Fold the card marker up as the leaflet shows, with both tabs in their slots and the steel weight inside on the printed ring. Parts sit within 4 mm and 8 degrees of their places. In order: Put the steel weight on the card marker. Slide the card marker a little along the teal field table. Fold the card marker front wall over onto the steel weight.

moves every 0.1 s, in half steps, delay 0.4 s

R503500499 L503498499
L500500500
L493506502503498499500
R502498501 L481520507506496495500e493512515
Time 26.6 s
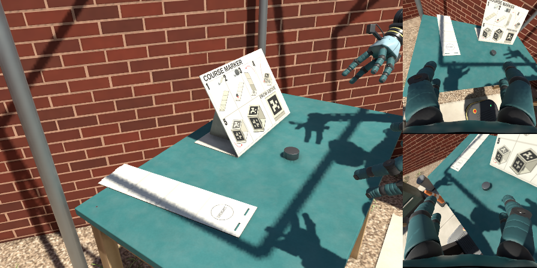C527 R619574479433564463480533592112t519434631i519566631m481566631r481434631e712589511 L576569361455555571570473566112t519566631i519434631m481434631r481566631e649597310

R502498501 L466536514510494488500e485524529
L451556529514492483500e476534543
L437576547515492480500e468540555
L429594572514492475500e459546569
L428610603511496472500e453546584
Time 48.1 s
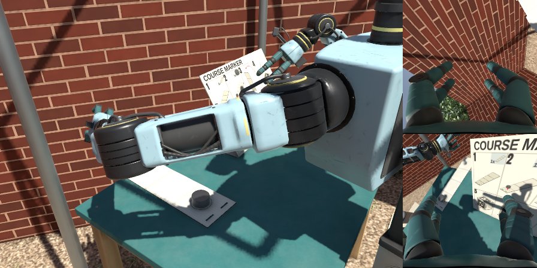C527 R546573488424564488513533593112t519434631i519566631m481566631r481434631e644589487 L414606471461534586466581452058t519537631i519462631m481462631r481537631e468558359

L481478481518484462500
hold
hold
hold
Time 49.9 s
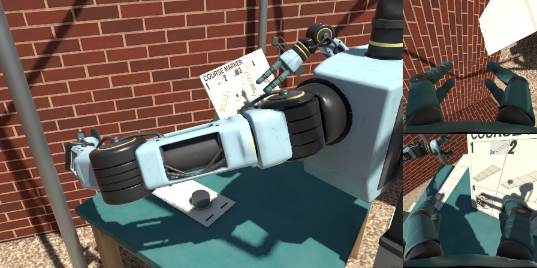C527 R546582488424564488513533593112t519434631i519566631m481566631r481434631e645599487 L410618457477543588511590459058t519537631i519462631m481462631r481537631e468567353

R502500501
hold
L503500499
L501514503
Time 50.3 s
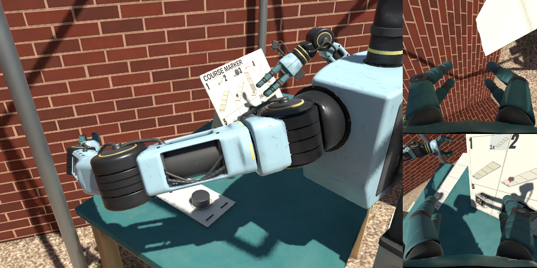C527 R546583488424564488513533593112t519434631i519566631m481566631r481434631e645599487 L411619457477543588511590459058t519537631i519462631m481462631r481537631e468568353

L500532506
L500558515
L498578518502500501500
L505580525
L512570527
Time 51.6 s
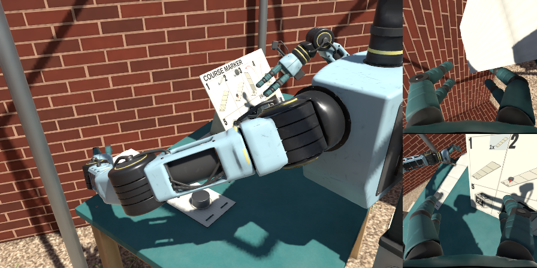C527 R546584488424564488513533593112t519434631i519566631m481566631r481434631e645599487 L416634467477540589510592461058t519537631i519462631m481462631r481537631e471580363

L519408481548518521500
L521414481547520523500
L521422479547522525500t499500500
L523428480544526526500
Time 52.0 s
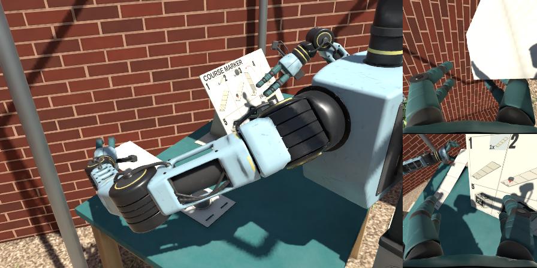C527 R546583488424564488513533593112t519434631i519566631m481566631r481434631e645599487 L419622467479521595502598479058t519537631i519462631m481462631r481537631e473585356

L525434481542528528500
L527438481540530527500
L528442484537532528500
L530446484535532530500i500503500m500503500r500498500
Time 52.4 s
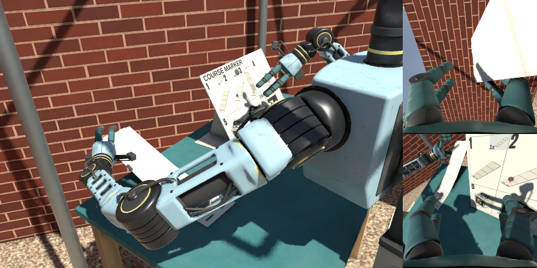C527 R546584488424564488513533593112t519434631i519566631m481566631r481434631e645599487 L422609464489496599488599502059t518537631i519462631m481462631r481537631e476590353

L531446482534530532500t501493499i500510499m500510499r500490499
L533448481534528532500t501485498i500523496m500523496r500477496
L537446476535524534500t500475494i500535489m500535489r500465489
L538446474537520535500t500475492i500536485m500537484r500463484
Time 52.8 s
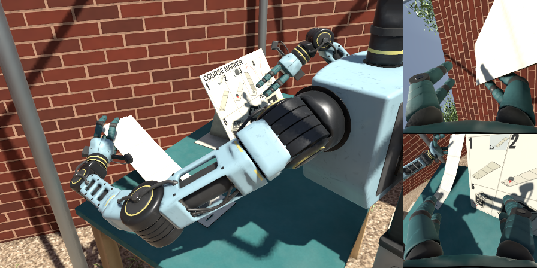C527 R546583488424564488513533593112t519434631i519566631m481566631r481434631e644599487 L426600462508476597475594525059t518538631i519463631m481463631r481537631e476592358

L541448471535514534500t500487496i500519492m500519492r500481492
L539450470534508532500t500488498i500510498m500512497r500488497
L541454469532506531500m500513495r500487496
L542456467532504531500t500488496i500510497m500517492r500483493
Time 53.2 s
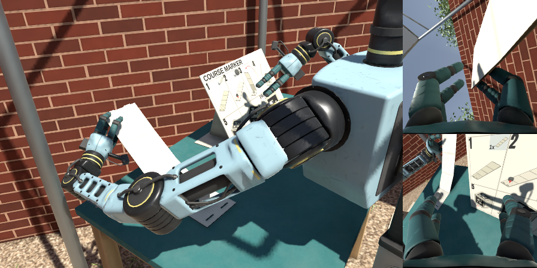C527 R546584488424564488513533593112t519434631i519566631m481566631r481434631e645599487 L432592459526463589464582545006t518516626i519493623m481493624r481508624e476591364

L542458465532502531500t500481490i500523485m500529480r500473481
L542460465530502530500t500480489i500525481m500530478r500471479
L543462463530500530500m500530477r500471478
L543464463528500530500
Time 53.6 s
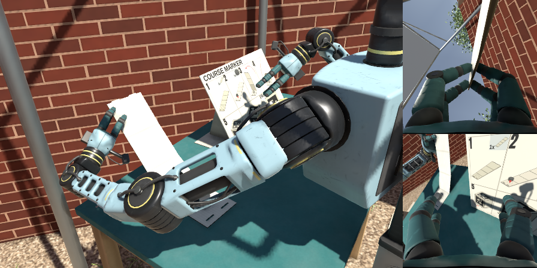C527 R546584488424564488513533593112t519434631i519566631m481566631r481434631e645599487 L438584454536453581453566559000t518511627i519497624m481493626r481506626e476592363

L537468468525500527500
L529476475519502521500
L517484485513502512500
hold
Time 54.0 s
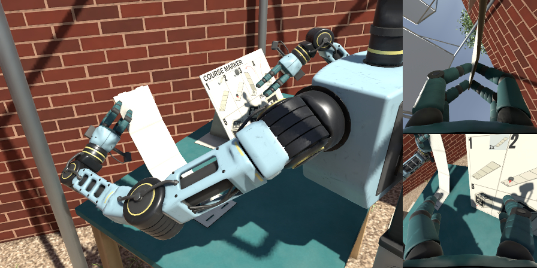C527 R546584488424564488513533593112t519434631i519566631m481566631r481434631e645599487 L444578449544448573443547568000t518511627i519498624m481493626r481506626e477593359

hold
Li500525480m500529478
hold
hold
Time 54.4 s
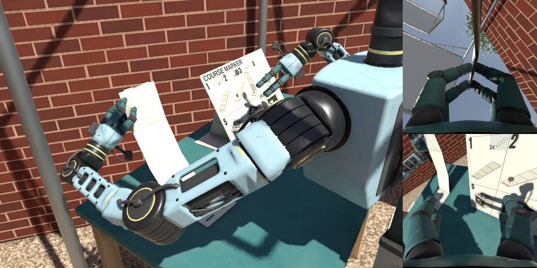C527 R546584488424564488513533593112t519434631i519566631m481566631r481434631e645599487 L448576446549447569440536571000t518511627i519498624m481494626r481506626e477593357

L503498499501500503500
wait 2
L504498499
L506498500500502500500
L510498503
L511498506502504501500t500482490i500525479
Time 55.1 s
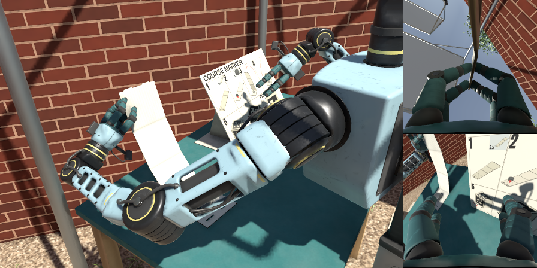C527 R546584488424564488513533593112t519434631i519566631m481566631r481434631e645599487 L448575446550446568440535571000t518511627i519498624m481494626r481506626e477593357

L510498507
L509498505
L506498502499502502500
L504498499
hold
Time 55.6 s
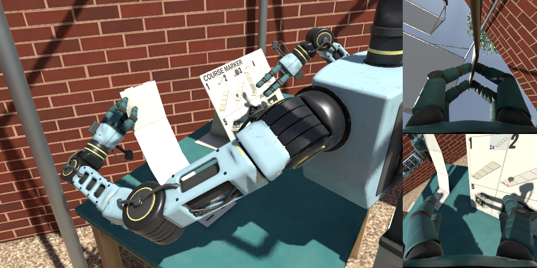C527 R546583488424564488513533593112t519434631i519566631m481566631r481434631e645599487 L448575446550446568441535572000t518511627i519498624m481494626r481506626e477593358

hold
hold
Li500525478
hold
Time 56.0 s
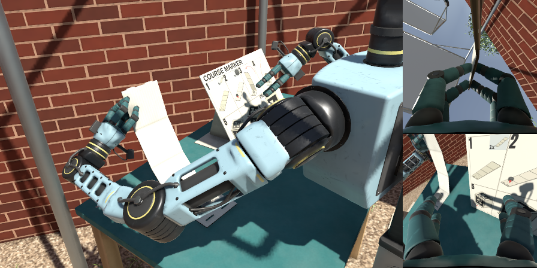C527 R546584488424564488513533593112t519434631i519566631m481566631r481434631e645599487 L449575447551447567441535573000t518511627i519498624m481494626r481506626e477593358

hold
L512494489507500504500
L523488480512500510500
L539478462521500521500
L554470450528500530500
L562468438533502534500
L567470435537502537500
L567476435539502537500
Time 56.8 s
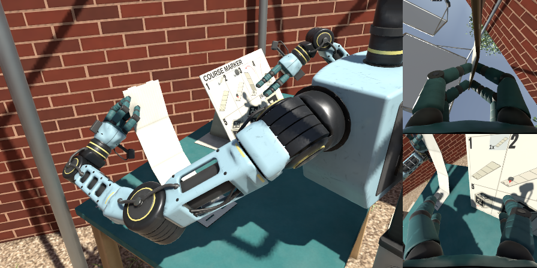C527 R546584488424564488513533593112t519434631i519566631m481566631r481434631e645599487 L451574445553446565440530574000t518511627i519498624m481494626r481506626e477593356

L564482436538502539500t500482491i500526477
L564486436540502540500
L564490438540502540500
L561494440540502540500
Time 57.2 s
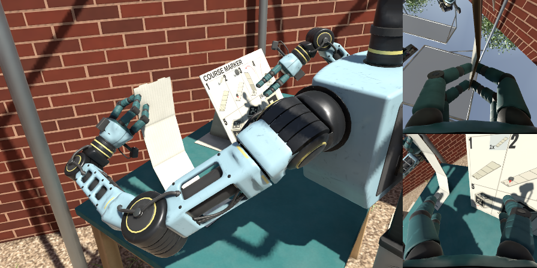C527 R546584488424564488513533593112t519434631i519566631m481566631r481434631e645599487 L461569435563446556436505577000t518511627i519498624m481494626r481506626e478593349

L560500441538502539500e504488466
L558506441538502539500
L558510443540502538500
L555514444540502540500
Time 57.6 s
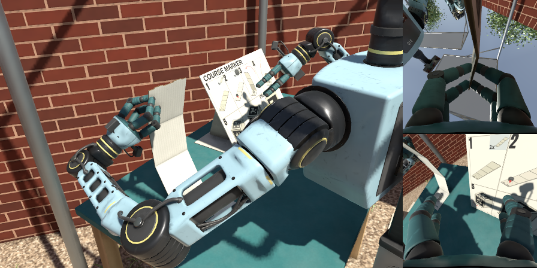C527 R546584488424564488513533593112t519434631i519566631m481566631r481434631e644599487 L471568426574450545438477575000t518511627i519498624m481494626r481506626e480592342

L555518446538502539500
L552522447538500539500
L552524449538502539500
L549528450540502540500
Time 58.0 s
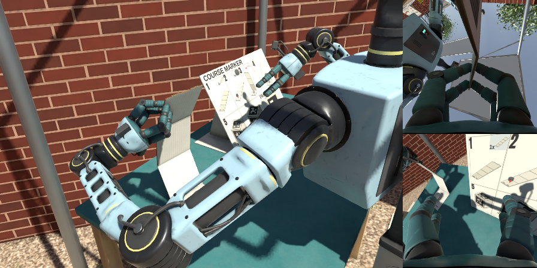C527 R546584488424564488513533593112t519434631i519566631m481566631r481434631e644599487 L480569417583458536446451568000t518511627i519498624m481494626r481506626e481590337

L546530454540502540500
L543534457540502540500t500483491i500526475
L540538460538502539500
L539540462538502539500
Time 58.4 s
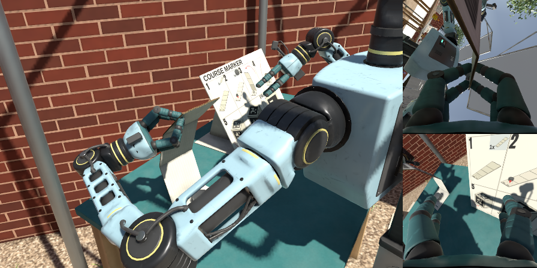C527 R546583488424564488513533593112t519434631i519566631m481566631r481434631e644599487 L488573409591469529458429556000t518511627i519498624m481494626r481506626e483589331

L537542461538502539500
L537544463538500539500
L534544467538500539500e528514477
L530546470538500539500e521498473
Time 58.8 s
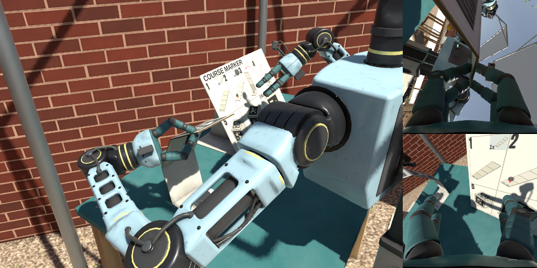C527 R546584488424564488513533593112t519434631i519566631m481566631r481434631e644599487 L494579403596483524474412540000t518511627i519498624m481494626r481506626e486590328

L527546473538502539500e517492472
L522546476538502539500e513482471
L519548479538502539500e512476470
L516548482538500539500e513478471
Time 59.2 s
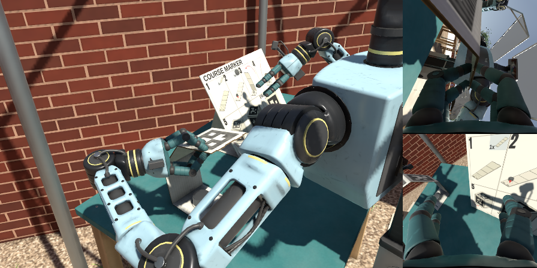C527 R546583488424564488513533593112t519434631i519566631m481566631r481434631e644599487 L499586398597498523493403522000t518511627i519498623m481494626r481506626e491592324

L516550484538500539500e519488472
L512550487538500539500e521492473
L512548489538500539500e526500477
L509548492538500539500e531510481
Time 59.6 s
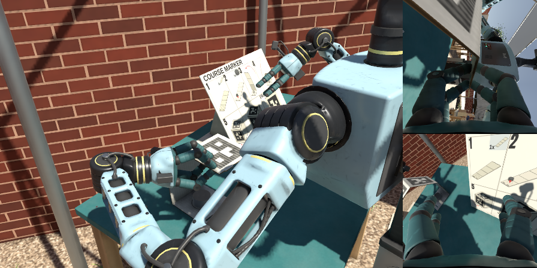C527 R546584488424564488513533593112t519434631i519566631m481566631r481434631e644599487 L502594395596513523513401502000t518511627i519498623m481494626r481506626e493589319

L508546494536500539500e535516484
L506544495536500539500e531508481
L503544499536500539500e531504481
L500542500538500539500e533508483
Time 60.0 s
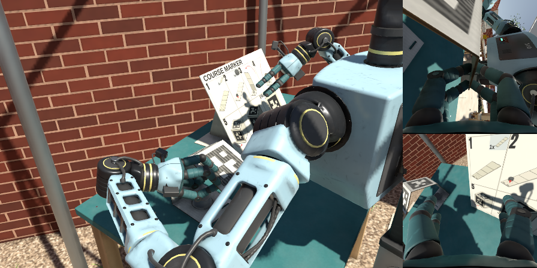C527 R546583488424564488513533593112t519434631i519566631m481566631r481434631e644599487 L504603393592528528533407482000t518511627i519498623m481494626r481506626e497589315

L497542503539500537500
L494540505538500539500
L494538506538500539500
L493536508538500539500
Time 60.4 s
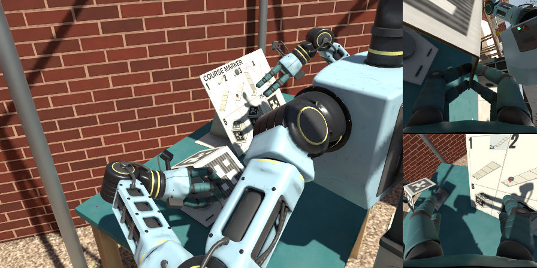C527 R546583488424564488513533593112t519434631i519566631m481566631r481434631e644599487 L504610393585540534551421465000t518511627i519498623m481494626r481506626e502590312

L491534510538500539500
L490532512537500537500
L490530512537498537500t500483492i500527474r500471477
L488530513537498537500e555532505
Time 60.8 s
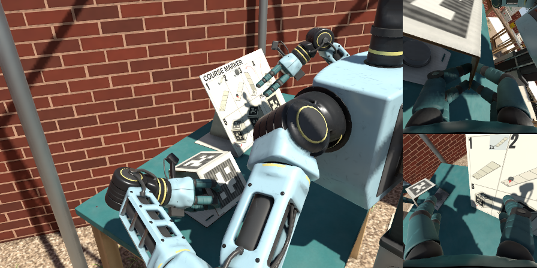C527 R546584488424564488513533593112t519434631i519566631m481566631r481434631e644599487 L503616394576548543565441451000t518511627i519498623m481494626r481506626e509594311

L488528513536498539500e556532507
L488526513537500537500
L488522513533500534500
L490516512527500527500
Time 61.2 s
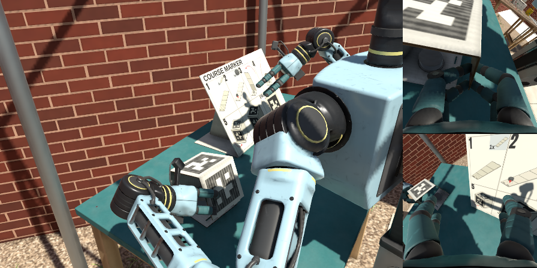C527 R546584488424564488513533593112t519434631i519566631m481566631r481434631e644599487 L501622396566553553574466442000t518511628i519498623m481494626r481506626e516599311

L493512508519498521500
hold
hold
hold
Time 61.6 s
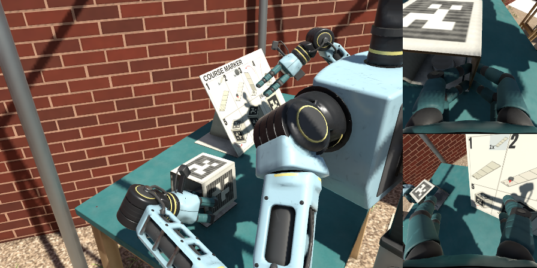C527 R546584488424564488513533593112t519434631i519566631m481566631r481434631e644599487 L498625399556554563578490438000t518511628i519498623m481494626r481506626e523603312

L503500499502500501500
hold
hold
hold
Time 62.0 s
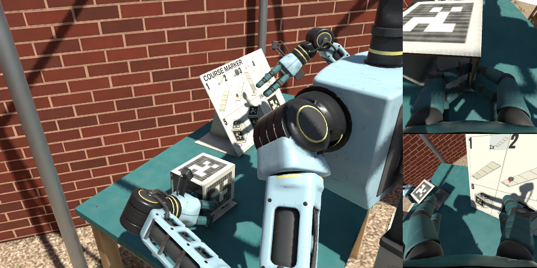C527 R546584488424564488513533593112t519434631i519566631m481566631r481434631e644599487 L498626399553554565579497439000t518511628i519498623m481494626r481506626e525604313

L499502502498500499500
L496504505495500496500
L494506506494500494500
L494506505
L497506503
hold
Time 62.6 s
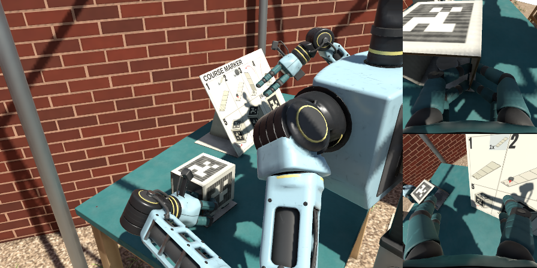C527 R546583488424564488513533593112t519434631i519566631m481566631r481434631e644599487 L498627399554554565579497438000t518511628i519498623m481494626r481506626e525604313

L503504499
L503506499
hold
L500504500
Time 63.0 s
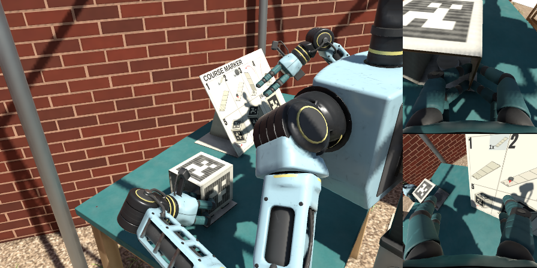C527 R546584488424564488513533593112t519434631i519566631m481566631r481434631e644599487 L497628400555554564578493438000t518511628i519498623m481494626r481506626e522604314

L499500502
hold
L499502502
L500506500
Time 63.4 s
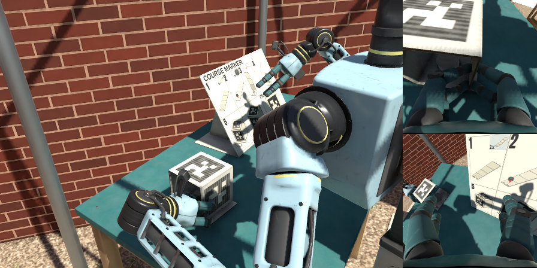C527 R546584488424564488513533593112t519434631i519566631m481566631r481434631e644599487 L497628400555554564578493438000t518511628i519498623m481494626r481506626e523604314

L500502500
L500498500
L500494500
L500490500
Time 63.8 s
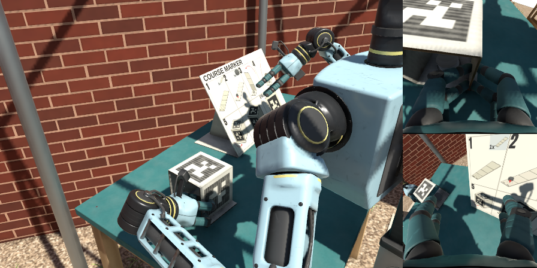C527 R546584488424564488513533593112t519434631i519566631m481566631r481434631e644599487 L497629401555554564578493438000t518511628i519498623m481494626r481506626e522604314

hold
hold
L503494497500500500500
hold
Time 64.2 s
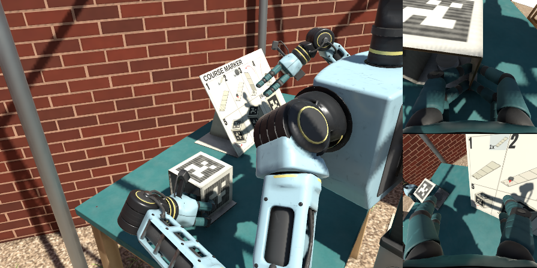C527 R546584488424564488513533593112t519434631i519566631m481566631r481434631e644599487 L497629401555554564578493438000t518511628i519498623m481494626r481506626e522604314

hold
hold
L503502499
L503506499t500488494i500522481m500522485r500477484
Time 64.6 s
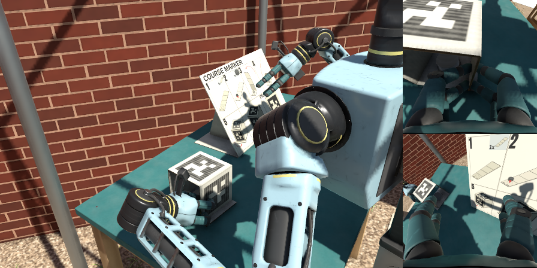C527 R546583488424564488513533593112t519434631i519566631m481566631r481434631e644599487 L497628401555554563578492438000t518511628i519498623m481494626r481506626e522604314

Lt500496499i500508495m500508496r500491496
L500504500t500501500i500499500m500499500r500501500
Lt500503500i500497500m500497500r500503500
L500500500t500504500i500495500m500496500r500505500
Lt500510502i500484505m500487503r500513503
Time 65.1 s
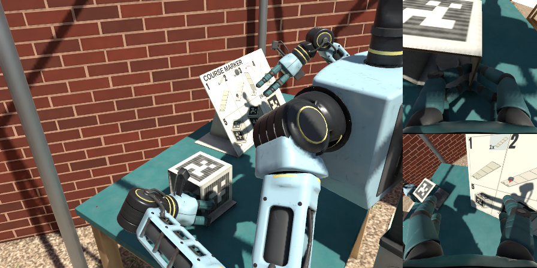C527 R546583488424564488513533593112t519434631i519566631m481566631r481434631e644599487 L497628400555554563578492438000t518511628i519498623m481494626r481506626e522604314

Lt500512502i500482506m500486504r500516504
Lt500508502i500484506m500488504r500512504
Lm500492502r500507502
Li500495502
